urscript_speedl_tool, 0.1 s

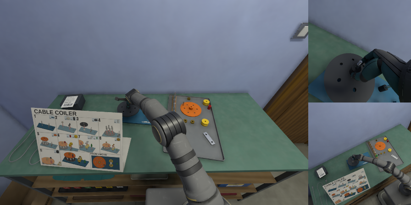R -167 584 612, -34 94 5, 12 -1 99, 14, tips 13 20 104, 13 55 105, 6 37 53. Base. Camera 675, 0 68 74, 100 0 0

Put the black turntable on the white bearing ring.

speedl(in_tool([-0.022, 0.000, 0.054, 0.00, 0.00, 0.00]), a=5)
rq_move(255)
set_thumb([0.000, 0.000, 0.000])
set_index([0.000, 0.000, 0.000])
set_middle([0.000, 0.000, 0.000])
set_base([0.000, 0.000, 0.00])
